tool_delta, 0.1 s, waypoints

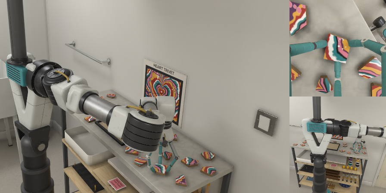R 111 775 1079, 0 100 0, -87 0 49, 50, tips 0 -32 198, 27 16 198, -27 15 198. Base. Camera 792, 2 38 92, 100 -6 0

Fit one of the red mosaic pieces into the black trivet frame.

R500499497500501501511t500495502i506503501m494504501
